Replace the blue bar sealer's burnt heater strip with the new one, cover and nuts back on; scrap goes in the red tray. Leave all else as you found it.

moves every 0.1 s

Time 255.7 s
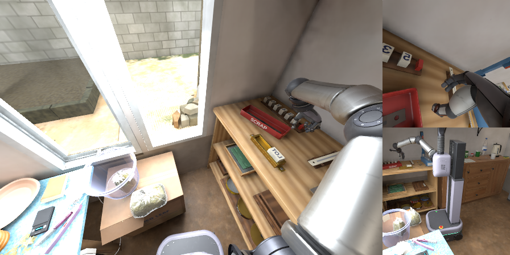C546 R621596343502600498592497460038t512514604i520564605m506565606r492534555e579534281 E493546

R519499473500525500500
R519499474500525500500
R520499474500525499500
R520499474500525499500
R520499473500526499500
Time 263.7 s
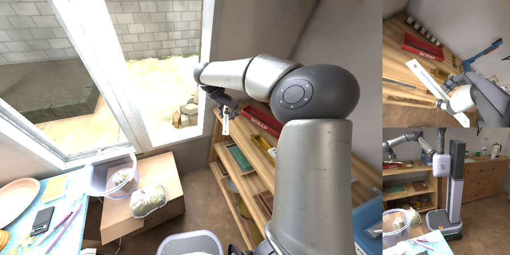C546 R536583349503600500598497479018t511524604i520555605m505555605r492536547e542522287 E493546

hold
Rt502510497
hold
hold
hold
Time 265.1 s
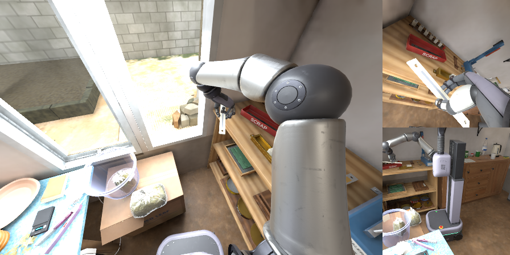C546 R534583349503600501598497481018t512525604i520555605m505555605r492536547e540522287 E493546

B500500495
B500500487
B501500477
B501499467
B502499457
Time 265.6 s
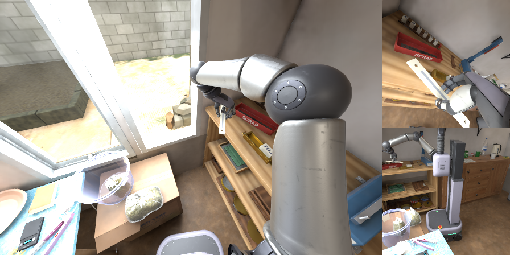C546 R534583349503600501598497481018t512525604i520555605m505555605r492536547e539522287 E493546

B502499449
B502499442
B502499436
B502499430
B502499425
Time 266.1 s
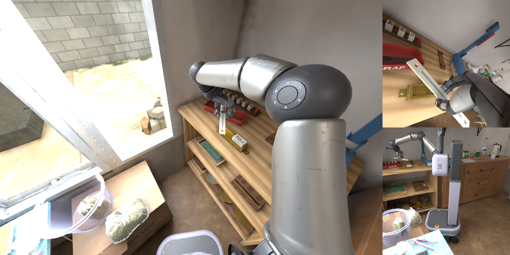C546 R534583349503600500598497481018t512525604i520555605m505555605r492536547e538522288 E493546

B502498421
B503498418
B503498417
B503499417
B502499419
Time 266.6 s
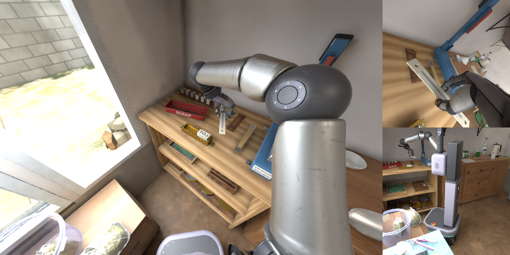C546 R534583349503600500598497481018t512525604i520555605m505555605r492536547e538522288 E493546

B502499421
B502498425
B502498429
B502499435
Rm500496499 B502499442
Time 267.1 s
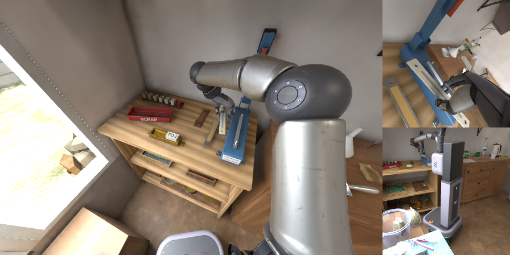C546 R534583349503600501598497481018t512525604i520555605m505555605r492536547e539522287 E493546

B502499449
B501499457
B501500466
B501500476
B501500486
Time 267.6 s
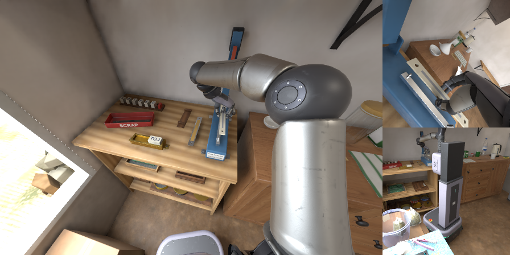C546 R534583349503600501598497481018t512525604i520555605m506555605r492536547e540522287 E493546

hold
hold
hold
hold
hold
R498502499500501500500
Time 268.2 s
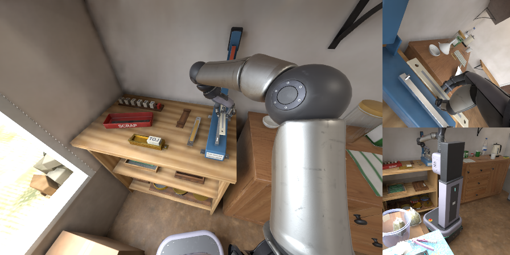C546 R534583349503600501598497481018t512525604i520555605m506555605r492536547e540522287 E493546

R497505499499502500500
R496509498498503500500
R495513498497504500500
R496514498
R496514499498503501500
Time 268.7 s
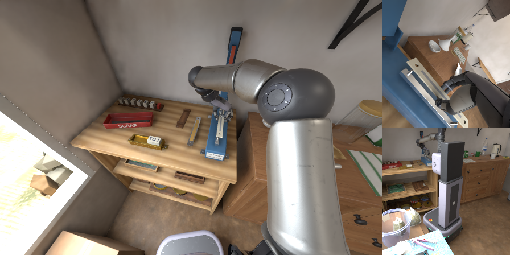C546 R533588349503600497597497477018t512525604i520555605m506555605r492536547e539524289 E493546

R498511499
R499508499
R499505499500500500500
hold
Rt502509498i499495498
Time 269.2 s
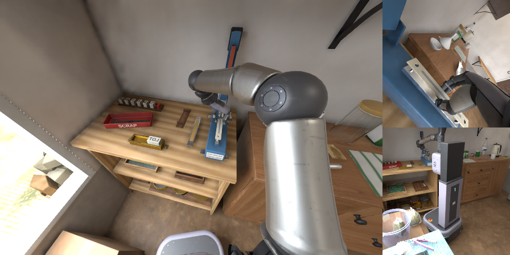C546 R532591349502600497597497476018t512525604i520555605m506555605r492536547e539526290 E493546

hold
hold
hold
R500500499
R500502499
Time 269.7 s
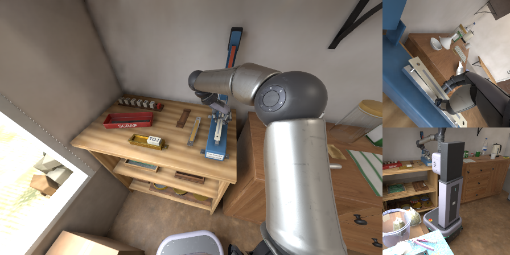C546 R532591349502600497597497476018t513525604i519555604m506555605r492536547e539526290 E493546

R500504499
R499504499
R499503499
hold
hold
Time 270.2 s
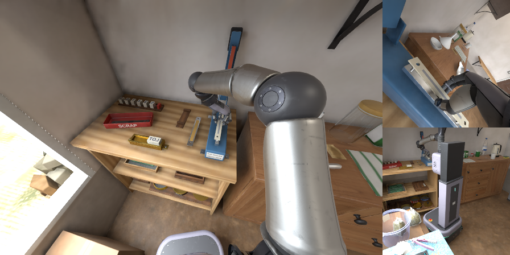C546 R532592349502600497597497476018t513525604i519555604m506555605r492536547e539526291 E493546

hold
hold
R499498500t500508498i500497500m499496499
R500497499
R500495499500499500500i500498500m500497499
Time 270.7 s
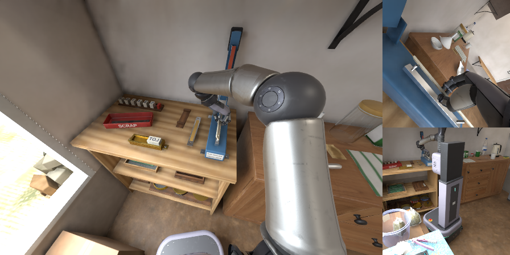C546 R532592349502600497597497476003t514535602i519551604m505550604r492536547e538526290 E493546

R500495499500498500500t500503499m500497499
R500495499500497500500i500498500m500497499
hold
Ri500498500
Rm500499500
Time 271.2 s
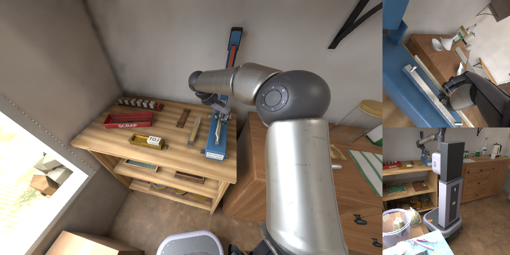C546 R533591349502600497598497479000t514536602i519549604m505548603r492536547e539525290 E493546

R499499499t500501500
Rt500500501
Rt500498501i500501500m500501500
Rt500497501m500501501r500500501
R499498499t499497501i501501501r500499502
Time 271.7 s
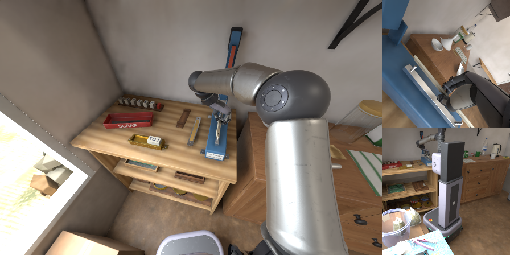C546 R532591349502600497598497479003t513533603i519550604m505549604r492536548e539525290 E493546

R499497499t499496501i501501501m500502501r500499503
R499495499r500499503
R499494499t500497500r500499503
R500492499t500496501i500501500m500502500r500499505
R500490499
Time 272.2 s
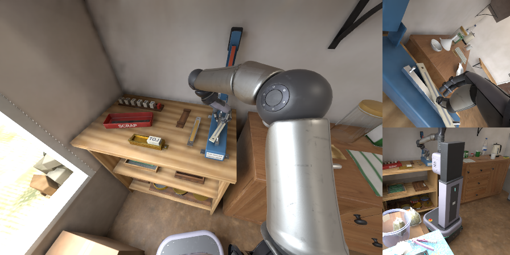C546 R532589349502600497598497479010t513529604i520551605m505551605r492534553e539525289 E493546

R500489499
R499489499e503498499
R499492499r500500501e503499499
R499495500
hold
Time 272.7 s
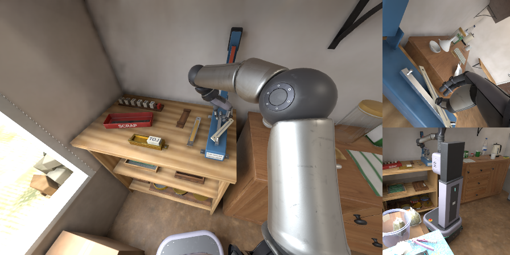C546 R532586349502600497598497479012t513527605i520551605m505552605r492534555e539524289 E493546

hold
hold
hold
hold
hold
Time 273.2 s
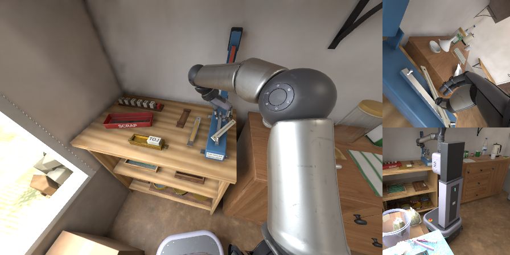C546 R532586349502600497598497479012t513527605i520551605m505552605r492534556e539524289 E493546

hold
hold
hold
hold
hold
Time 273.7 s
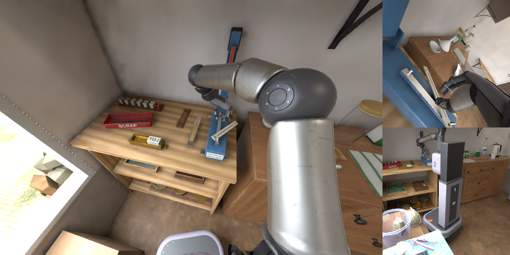C546 R532586349502600497598497479012t513527605i520551605m505552605r492534556e539524289 E493546

hold
hold
hold
hold
hold
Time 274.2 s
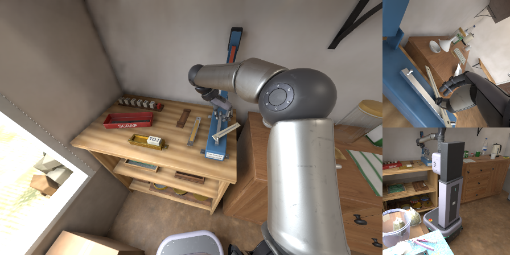C546 R532586349502600497598497479012t513527605i520551605m505552605r492534556e539524289 E493546

hold
hold
hold
hold
hold
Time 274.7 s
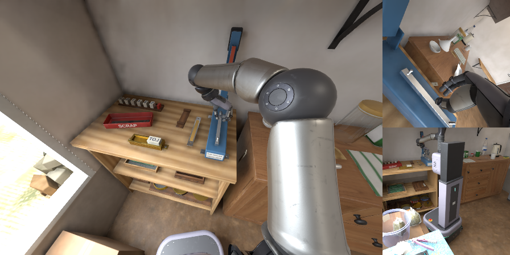C546 R532586349502600497598497479012t513527605i520551605m505552605r492534556e539524289 E493546

hold
hold
hold
hold
hold
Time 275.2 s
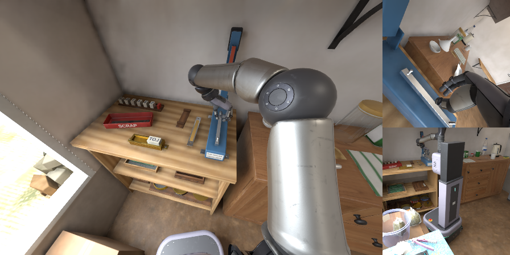C546 R532586349502600497598497479012t513527605i520551605m505552605r492534556e539524289 E493546

hold
hold
hold
hold
hold
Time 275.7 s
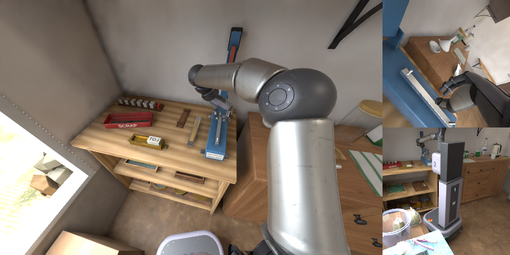C546 R532586349502600497598497479012t513527605i520551605m505552605r492534556e539524289 E493546

hold
hold
hold
hold
hold
R503497498
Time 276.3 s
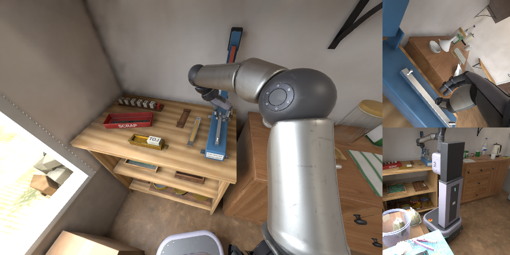C546 R532586349502600497598497479012t513527605i520551605m505552605r492534556e539524289 E493546

R509494497
R521491494
R532490491501500500500
R545491488e533487483
R554494485501501501500e539488480
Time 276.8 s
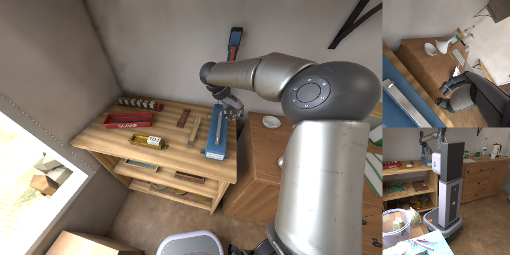C546 R544583346502600497598497479012t513527605i520551605m505552605r492534556e545521285 E493546

R559496484501501501500e542490478
R561497483e542493476
R562497483501501500500e541495476
R561498483501501500500e539498475
R560498484501501501500e536499476
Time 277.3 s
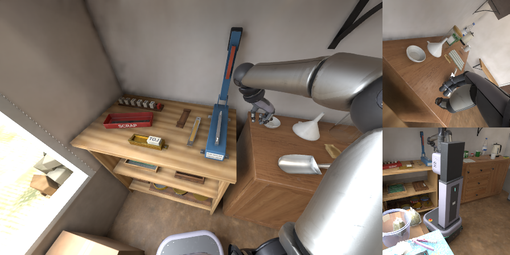C546 R569582340501600499597499477012t513527605i520551605m505552605r492534556e562518276 E493546

R555498485e532501477
R545498488e525502482
R532499491501500500500e518502487
R518499495e510502492
Re505501496
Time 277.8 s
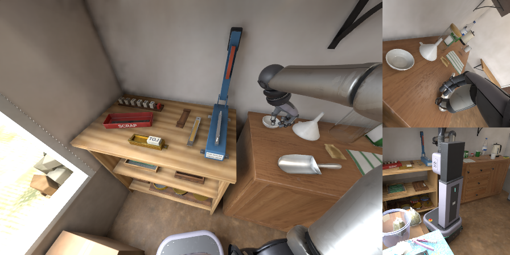C546 R584582336500600500597500477012t513527605i520551605m505552605r492534556e572518269 E493546

hold
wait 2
Rt503502500i500504501m500500501
Rt523512497i502522501m501511504r500499505
Rt538526487i503546494m501538503r499507528
Rt539540473i502557482m500561492r496542545
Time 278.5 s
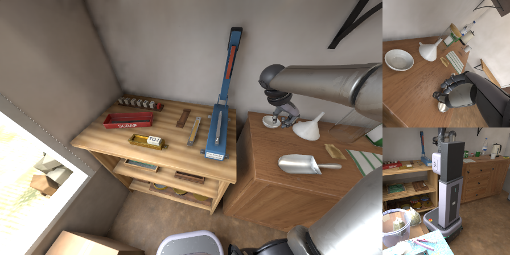C546 R585582336500600500597500477019t533536603i522571607m506564609r491532563e573518268 E493546

Rt520546464i500545478m498559483r494579528
Rt499540467i499524484m498541479r495582500
Rt492524479i500510491r496554481
Rt494509492i500502499m499506494
Rt495498504i501496504m500480512r500498502
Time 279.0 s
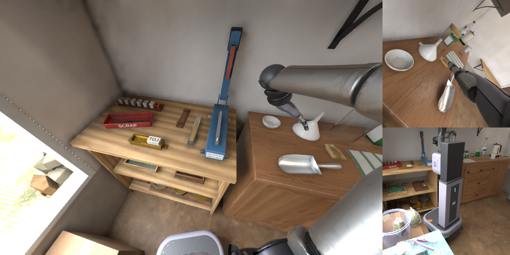C546 R585582336500600500597500477023t551586562i522617585m504626589r485620584e572518268 E493546

Rt494490512i502487511m500433513r503455518
Rt486485515i502482513m501411481r505418500
Rt482484512i501480512m501431452r506421465
Rt483489507r508453451
Rt491493503r504488463
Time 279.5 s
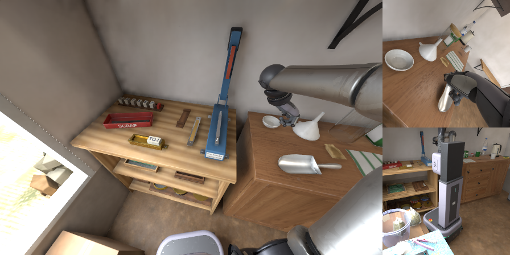C546 R585582336500600500597500477000t532569579i524595601m505534562r493532565e572518268 E493546

Rt496498500m500500493r499499487
Rt499498500m500500497r499500495
Rr499500497 B499500502
B494501510
B488502521
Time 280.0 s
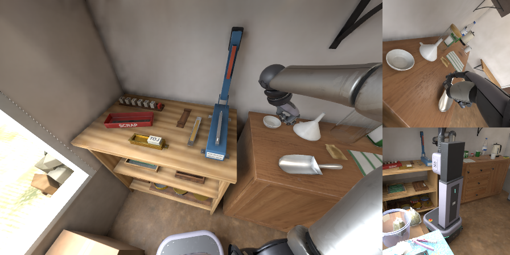C546 R584582336500600500597500477000t528566580i524592602m505534554r491531550e572518268 E493546

B482503533
B476503543
B470504552
B466504561
B462504568
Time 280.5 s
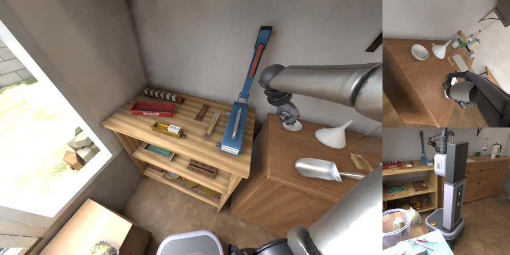C546 R584582336500600500597500477000t528566580i524592602m505534554r491531549e572518268 E493546

B459504573
B457504577
B456504580
B455505581
R500499499 B456505579
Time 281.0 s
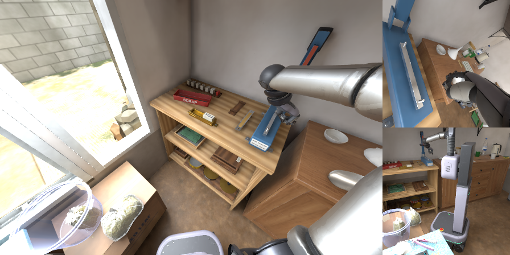C546 R585582336500600500597500477000t528566580i524592602m505534554r491531549e573518268 E493546

B457504576
B460504572
B463504567
B467504560
B471503551
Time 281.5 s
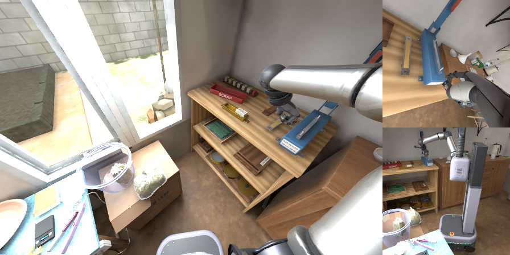C546 R585582336500600500597500477000t528566580i524592602m505534554r491531549e573518268 E493546

B477503541
B483503531
B489502520
B495501509
B498504505
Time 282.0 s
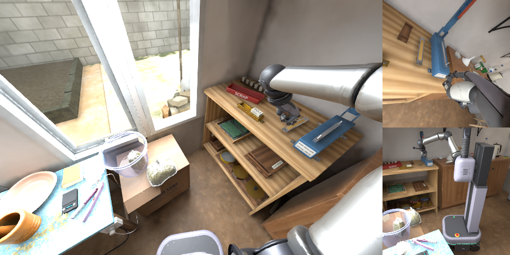C546 R585581336500600500597500477000t528566580i524592602m505534554r491531549e573518269 E493546

B497513507
B493524513
B489535520
B486543526
B483550530
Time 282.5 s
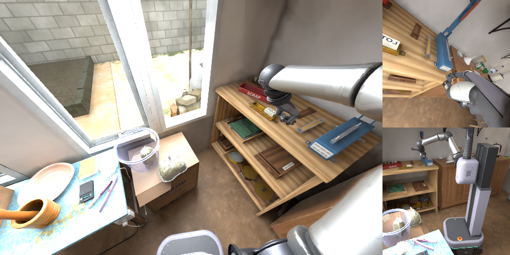C546 R584582336500600500597500477000t528566580i524592602m505534554r491531549e572518268 E493546

B481556533
B479561536
B479564538
B478565539
B478565539
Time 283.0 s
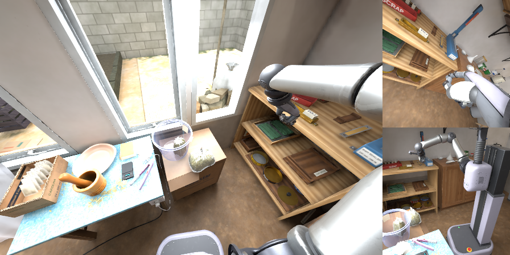C546 R585582336500600500597500477000t528566580i524592602m505534554r491531549e573518268 E493546

B479562538
B480558535
B482553532
B485547528
B488539523
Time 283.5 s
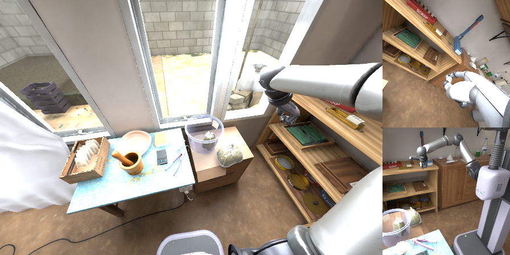C546 R585581336500600500597500477000t528566580i524592602m505534554r491531549e573518268 E493546

B491529517
B494519511
B497509505
hold
hold
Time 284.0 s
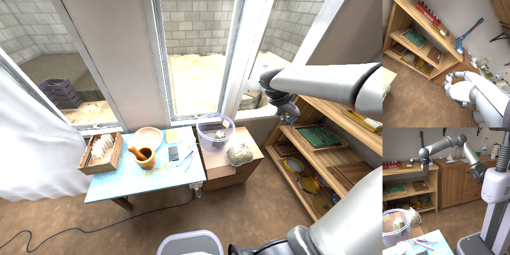C546 R585582336500600500597500477000t528566580i524592602m505534554r491531549e573518268 E493546

hold
hold
hold
hold
R500502500
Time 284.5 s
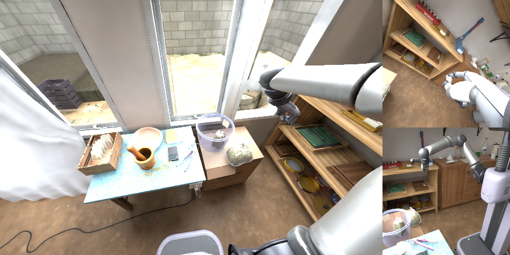C546 R585582336500600500597500477000t528566580i524592602m505534554r491531549e573518268 E493546

R502507500499501500500
R504514500498502501500
R508522501497503501500
R511530501496504502500e499509515
R514539499495505502500e498512519
